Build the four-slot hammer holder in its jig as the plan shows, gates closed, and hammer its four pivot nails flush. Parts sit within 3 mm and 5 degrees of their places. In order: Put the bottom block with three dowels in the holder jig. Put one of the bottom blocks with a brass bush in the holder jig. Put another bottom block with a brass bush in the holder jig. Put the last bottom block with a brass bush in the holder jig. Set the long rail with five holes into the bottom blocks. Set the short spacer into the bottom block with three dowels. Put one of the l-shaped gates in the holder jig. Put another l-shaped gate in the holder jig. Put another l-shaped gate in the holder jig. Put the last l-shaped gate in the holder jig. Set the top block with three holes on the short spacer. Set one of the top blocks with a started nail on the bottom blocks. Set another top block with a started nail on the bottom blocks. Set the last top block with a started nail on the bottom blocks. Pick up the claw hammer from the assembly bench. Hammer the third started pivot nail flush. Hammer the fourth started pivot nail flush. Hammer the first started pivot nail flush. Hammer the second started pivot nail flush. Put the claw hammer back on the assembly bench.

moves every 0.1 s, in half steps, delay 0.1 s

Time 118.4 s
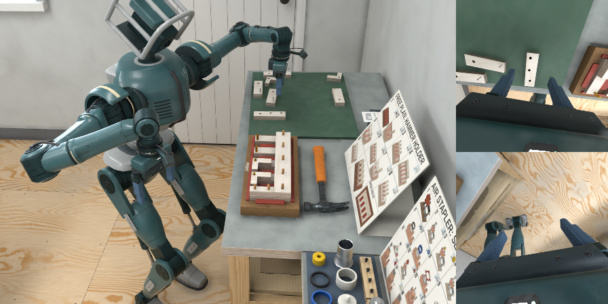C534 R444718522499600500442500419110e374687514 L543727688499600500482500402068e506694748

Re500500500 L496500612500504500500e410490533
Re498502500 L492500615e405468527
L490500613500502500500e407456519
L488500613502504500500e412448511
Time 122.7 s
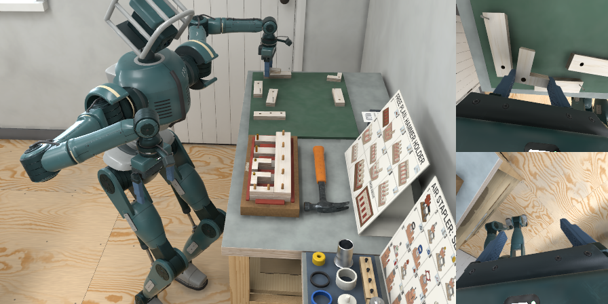C534 R444718522499600500442500419110e374687515 L537743762500600499477499403062e463688757

L500462500
L502476498
hold
L500496500
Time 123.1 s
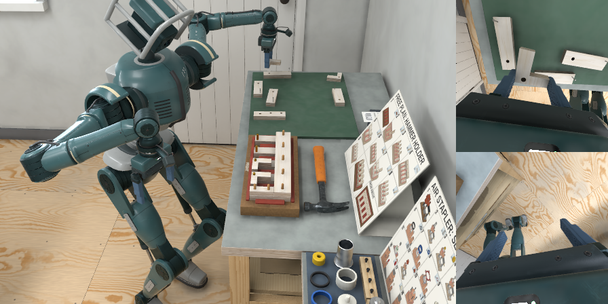C534 R444718522499600500442500419110e374687515 L537734762500600499477499403062e463686757

hold
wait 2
B497504495
B492510486
B486517476
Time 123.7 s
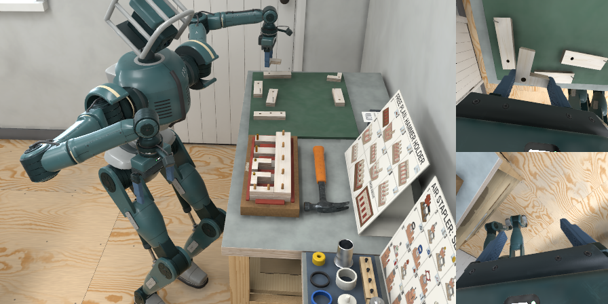C534 R443718522499600500441500419110e374687515 L538734762500600499477499403062e464685758

B482523467
B478529460
B475533454
B473536451
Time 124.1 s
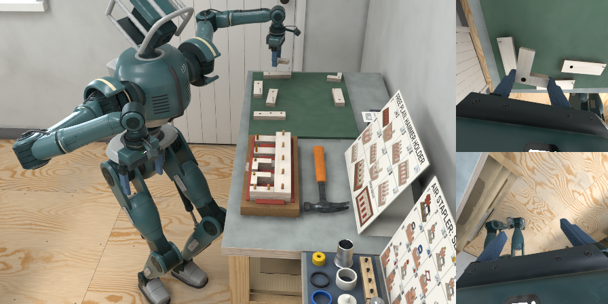C534 R432718533499600500434500425110e362687532 L548734763500600499468499405062e474685765

B473536450
B474535451
B476532455
B479528461
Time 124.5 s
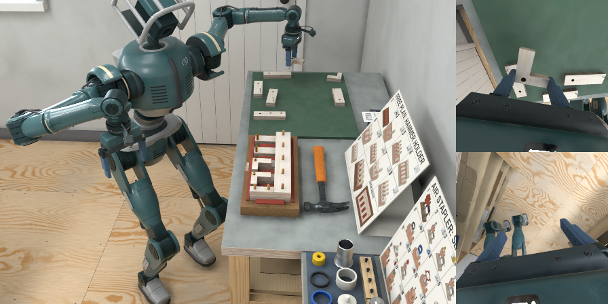C534 R417718552499600500424500435110e347687561 L564734762499600499454499411062e492685776

B483522468
B488516477
B493509487
hold
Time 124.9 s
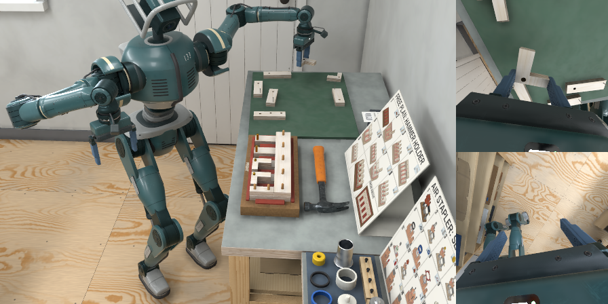C534 R407718566499600500418500443110e339687583 L576734761499600499446499416062e505685781

hold
hold
hold
hold
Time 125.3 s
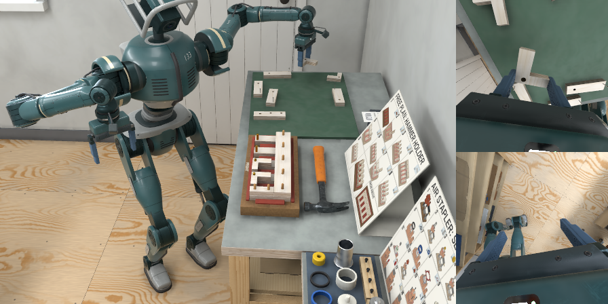C534 R407718566499600500418500443110e339687583 L576734760499600499445499416062e505685781

L500490498
L497480490
L492470470500498500500
L487466447500496500500
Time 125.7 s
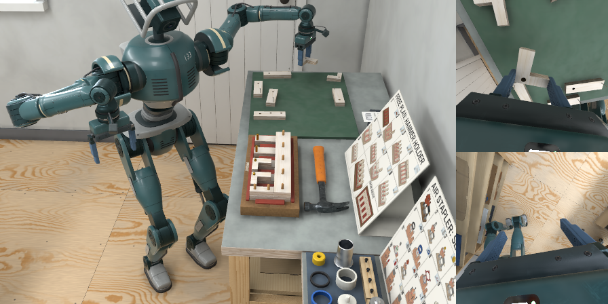C534 R407718567499600500418500443110e339687583 L576732760499600499445499416062e505685781

L482470421500494500500
L479480405500492500500
L476488393500492500500
L476494389498492500500
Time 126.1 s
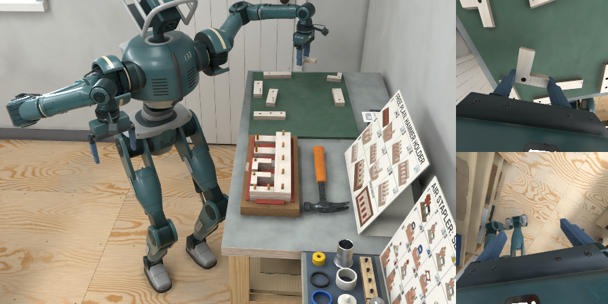C534 R407718567499600500418500443110e339687583 L572726742500600500450500413062e510682779

L474498389498490500500
L474500389498490500500e557506475
L474500389498492500500e564508468
L474500389498492500500e570510462
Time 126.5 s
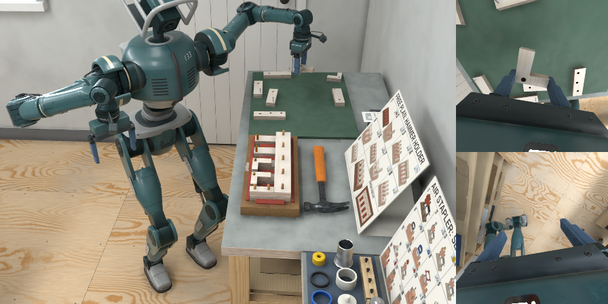C534 R407718567499600500418500443110e339687583 L566725718500600500456499410062e521683774

L472500391500490500500e574512456
L470500392500490500500e579518445
L468500394498492500500
L466500392498492500500
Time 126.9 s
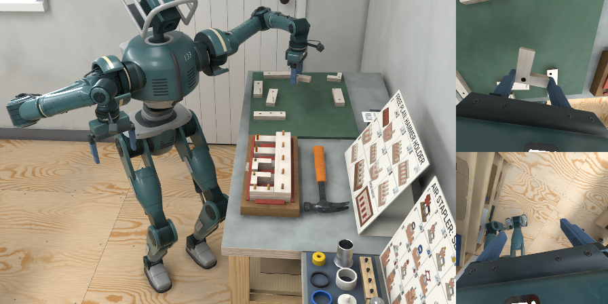C534 R407718567499600500418500443110e339687583 L560725698499600500461500408062e533685766

L464500392498490500500
L462500394498490500500
L460500394498490500500
L458498394498490500500
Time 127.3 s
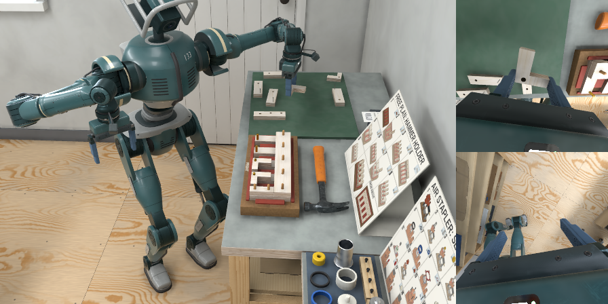C534 R407718567499600500418500443110e339687583 L552725676499600500467499406062e550692747

L456498396500490500500e545528375
L454500396500492500500e534508384
L452500397498492500500e520484387
L450498399498492500500e512470393
